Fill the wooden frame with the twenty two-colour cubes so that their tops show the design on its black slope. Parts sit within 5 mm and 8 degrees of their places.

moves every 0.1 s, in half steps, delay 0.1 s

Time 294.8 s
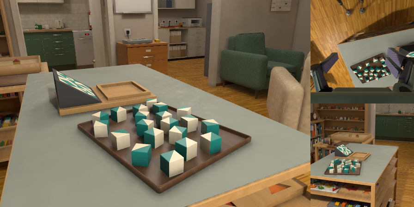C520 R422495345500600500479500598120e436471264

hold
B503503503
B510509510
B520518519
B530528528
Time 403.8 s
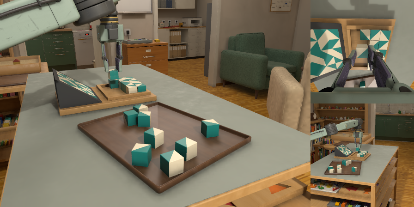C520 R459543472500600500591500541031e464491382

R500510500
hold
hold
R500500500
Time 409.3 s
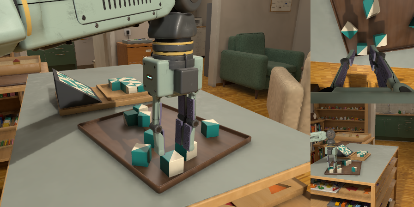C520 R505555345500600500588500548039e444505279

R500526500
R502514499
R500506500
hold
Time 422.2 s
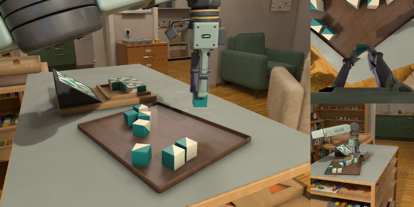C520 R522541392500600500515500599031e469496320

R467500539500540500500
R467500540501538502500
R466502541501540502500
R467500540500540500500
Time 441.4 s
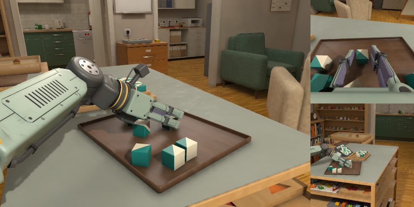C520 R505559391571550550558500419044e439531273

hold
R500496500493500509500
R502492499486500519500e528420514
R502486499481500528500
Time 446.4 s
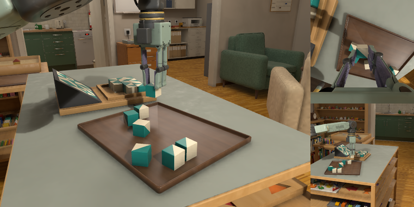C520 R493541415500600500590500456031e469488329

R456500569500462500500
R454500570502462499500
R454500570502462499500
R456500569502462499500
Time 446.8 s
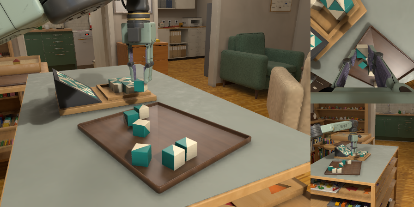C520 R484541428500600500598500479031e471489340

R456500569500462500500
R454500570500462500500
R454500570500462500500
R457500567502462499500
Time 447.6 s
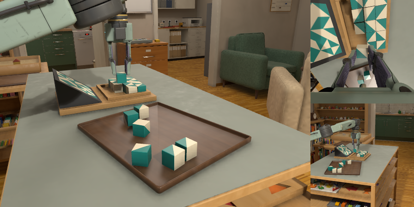C520 R467542455499600500594501534031e470492365

R490506517502486499500
R494506507500492500500
R499510503
R500510500
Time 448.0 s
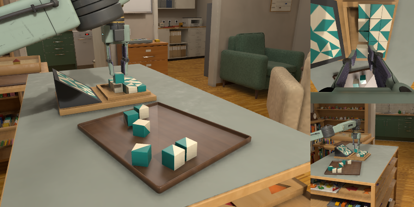C520 R466543457500600500591500541031e470493367

R500506500
hold
hold
R500512500
R501522502
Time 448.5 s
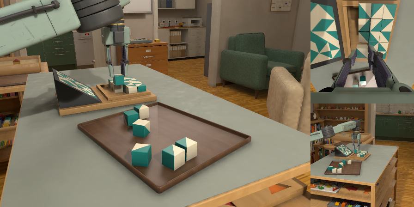C520 R465545457500600500591500541031e470494367

R503528507
R504524514
R502522510
R502520504
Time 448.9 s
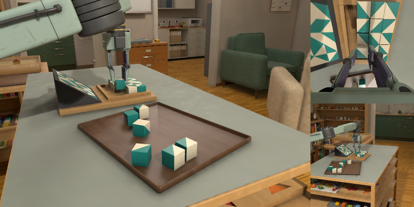C520 R466550459500600500591500541031e470497369

R500514500
R500508500500500500510
R500502500500500500508
hold
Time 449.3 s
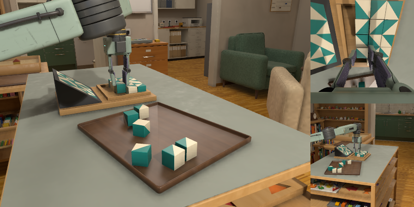C520 R466552459500600500591500540035e471498369

R500500500
hold
hold
R500484500
R501470497500502500500
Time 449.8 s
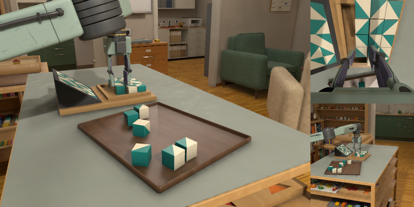C520 R466551459500600500591500540039e470497369

R507468482500510500500
R515478459500518500500
R525488432500526500500
R531490415500530500500
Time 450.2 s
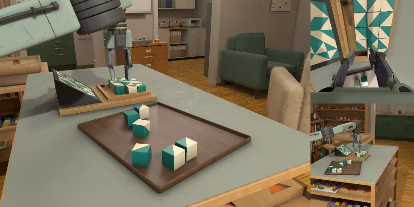C520 R470546449500600501596500527039e471494361

R536496402500532500500
R538498396498530501500
R538500392498530501500
R539500394498530501500
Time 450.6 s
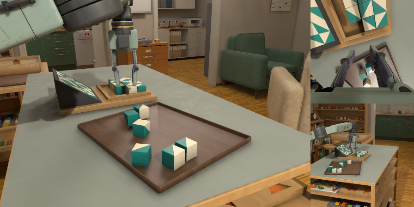C520 R477546431500600501600500508039e472492340

R539502394498530501500
R540500396498530501500
R539500394500532500500
R539500394500530500500
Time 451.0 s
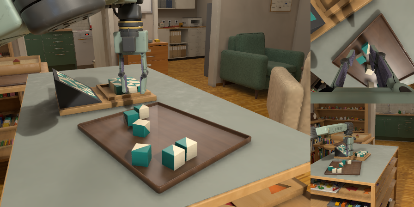C520 R485546409500600501599500486039e468492320

R538502392499530503500
R539500394499530503500
R538500396498530501500
R541500393497532499500
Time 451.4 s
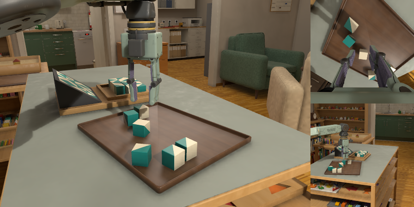C520 R493546387500600501594501465039e460492302

R539500394500530500500
R537502394500530500500
R536514397498530501500
R534528407498530501500
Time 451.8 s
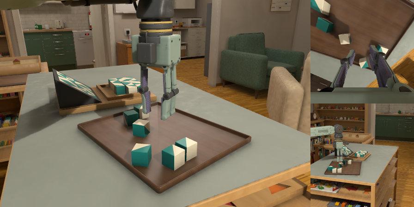C520 R501547363499600501583501444039e451494289

R530532424498528501500
R523526438499526498500
R516516461499518498500
R510512474499512498500
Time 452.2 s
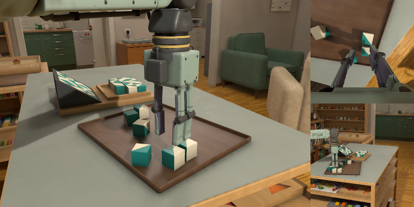C520 R505552352500600501573501432039e446496283

R505506487
hold
hold
hold
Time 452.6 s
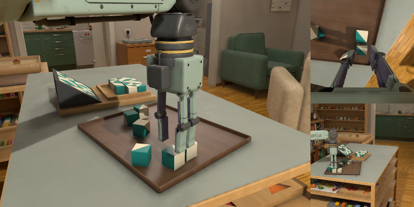C520 R506553350500600501572500430039e445496282

R501514502
R501526502
R501526502
R500516500
hold
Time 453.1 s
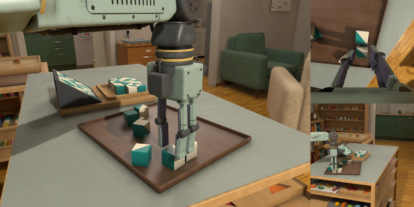C520 R506557350500600500572500430040e446498282

hold
hold
R500500500500502500490
hold
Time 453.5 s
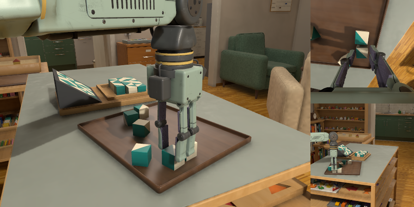C520 R506557350500600500571500430036e446498282

hold
hold
R500500500500500500496
hold
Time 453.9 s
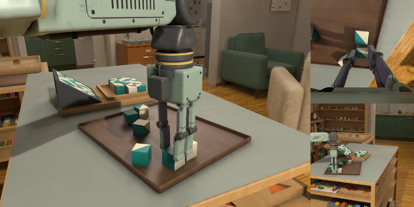C520 R506557350500600500571500430031e446498282

hold
R498484501
R498466501
R500450500
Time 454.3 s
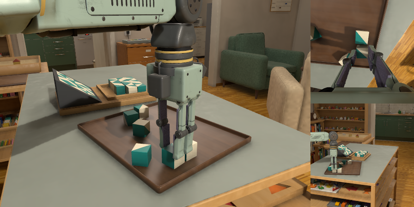C520 R506554350500600500571500430031e446497282

R499446503
R494450520499502503500
R485456541499506503500
R477466567500508500500
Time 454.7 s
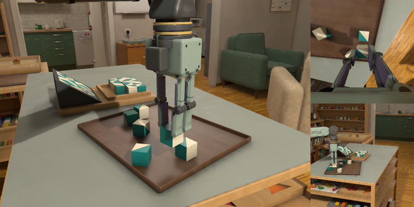C520 R504544354499600500570500428031e447491286

R468478586500510500500
R462488599500510500500
R460496604500510500500
R460500609502512499500e548506560
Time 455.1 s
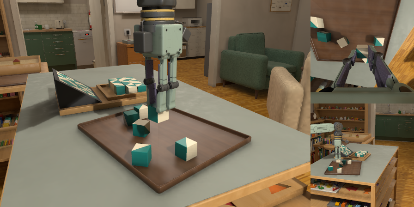C520 R497541373500600500564500424031e453486295

R459500612502512499500e554520564
R459500612503510501500e551514572
R460500609500510500500e539492579
R460500609500510500500
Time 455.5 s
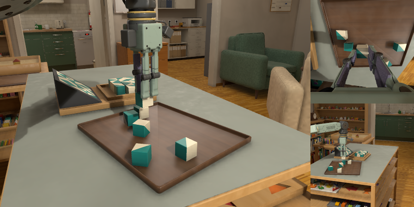C520 R489541396500600500558500419031e462488310

R459500607500510500500e536504587
R460500609502510499500e537520591
R459500607502512499500e530514594
R460500609502512499500
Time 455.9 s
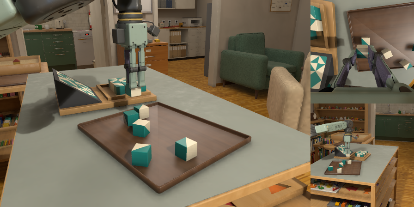C520 R479541421500600500551500414031e469489330

R459500607502510499500
R462500604502510499500
R466500593500510500500
R471504578500510500500
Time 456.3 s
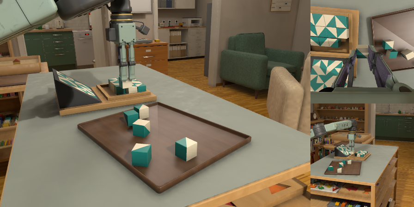C520 R472541442500600499544500410031e470487350

R476508561502508499500
R485508541502506499500
R490506528503504501500
R497508512
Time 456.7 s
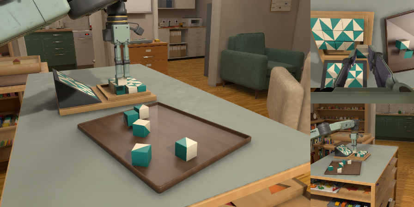C520 R469542450500600500541500409031e469488359

R499510503
R500510500
R500506500
hold
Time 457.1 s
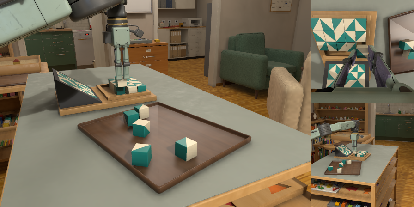C520 R469544450499600501541501409031e470489359

hold
R500512500
R500524500
R503528507
R506522513
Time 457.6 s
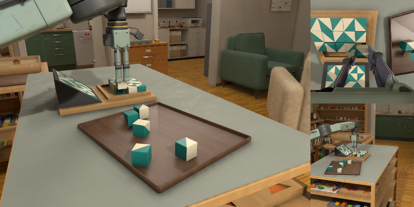C520 R469547450500600500541501409031e470490360

R504520509
R502520504
R500514500
R500508500499500498510
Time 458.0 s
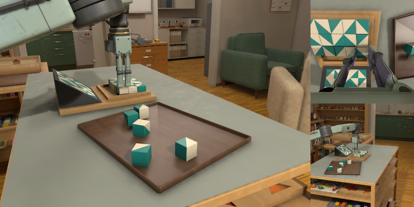C520 R470552452500600501541501409031e471492361

R500502500500500500508
R500500500500500500500
R500500500
hold
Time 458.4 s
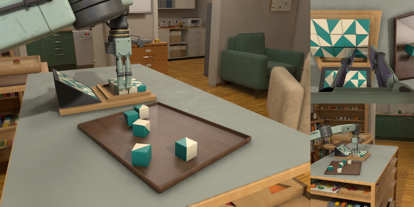C520 R470552452500600500541500409040e471492361

hold
R500484500
R499470498500498500500
R502468490500488500500
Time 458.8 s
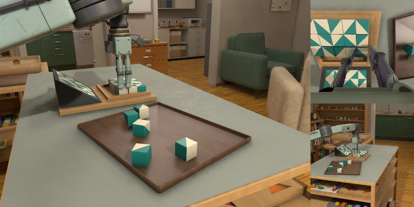C520 R469548452500600500542500409039e470491361

R506478478500476500500
R509488466500468500500
R509492455500464500500
R510496448500460500500
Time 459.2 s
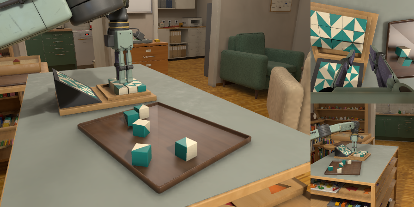C520 R471546444500600501562500421039e471490355

R513500444498460501500
R513500444498462501500
R513500444500462500500
R512500442500462500500
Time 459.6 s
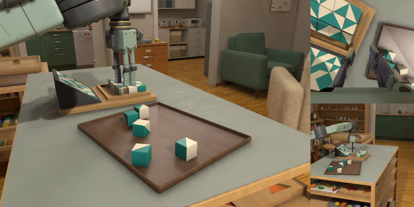C520 R474546432500600501581500442039e472492343

R513500444498462501500
R511500445498462501500
R510500443500460500500
R512500442500460500500
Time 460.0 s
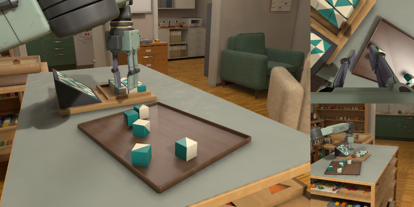C520 R476546421500600501594500467039e472495332

R512500442500460500500
R513500444498462501500
R513500444498462501500
R513500444498462501500e492524451
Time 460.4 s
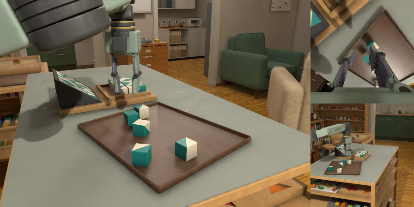C520 R479546409500600501600500493039e470498321

R512502442500460500500
R512500442500460500500e484514448
R512500442500462500500e474488446
R511500445498462501500e474486450
